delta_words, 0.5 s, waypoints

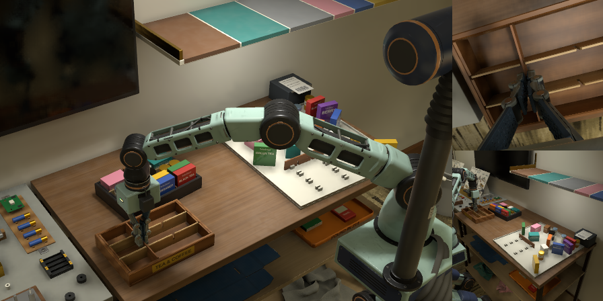R -196 1114 1211, 0 100 0, 80 0 60, 3. Base. Camera 1163, 1 56 83, 100 -3 0

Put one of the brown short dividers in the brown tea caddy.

R down 2 tipaway 0 open 13 B500500500
